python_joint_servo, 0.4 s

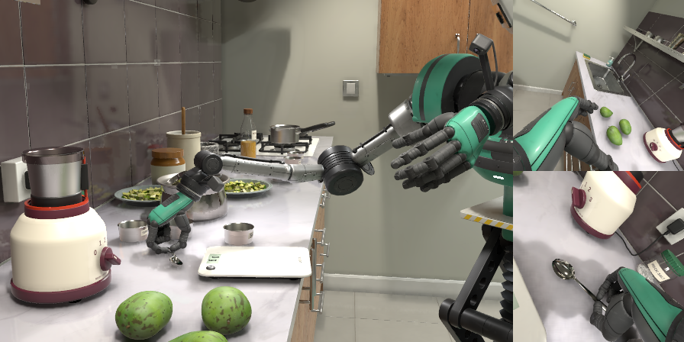R joints 31 42 0 69 38 -65 -3, 566 -526 896, -2 -1 -100, 98 -21 -1, 0, tips 18 35 106, 19 53 107, 7 44 66, -10 41 58, -21 40 53. L joints 52 30 -48 141 13 -100 134, 441 8 1176, 55 -71 -44, -74 -66 15, 96, tips 15 12 123, 21 -106 124, 4 -106 125, -13 -107 122, -28 -104 102. Torso joints 311. Camera 1128 585 1318, -58 -80 -19, -81 59 0
right.servo_j([0.533, 0.739, 0.003, 1.200, 0.671, -1.126, -0.054])
right.gripper.move(0.000)
right.move_thumb(0.018, 0.035, 0.106)
right.move_index(0.019, 0.053, 0.107)
right.move_middle(0.007, 0.044, 0.066)
right.move_ring(-0.010, 0.041, 0.058)
right.move_little(-0.021, 0.040, 0.053)
left.servo_j([0.902, 0.522, -0.843, 2.457, 0.227, -1.737, 2.341])
left.gripper.move(0.096)
left.move_thumb(0.015, 0.012, 0.123)
left.move_index(0.021, -0.106, 0.124)
left.move_middle(0.004, -0.106, 0.125)
left.move_ring(-0.013, -0.107, 0.122)
left.move_little(-0.028, -0.104, 0.102)
torso.move(0.311)

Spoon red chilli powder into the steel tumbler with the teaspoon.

right.servo_j([0.540, 0.752, 0.007, 1.229, 0.674, -1.163, -0.042])
right.move_thumb(0.018, 0.039, 0.105)
right.move_index(0.019, 0.051, 0.106)
right.move_middle(0.006, 0.044, 0.067)
right.move_ring(-0.010, 0.042, 0.059)
right.move_little(-0.021, 0.041, 0.054)
left.servo_j([0.902, 0.523, -0.842, 2.459, 0.228, -1.738, 2.342])
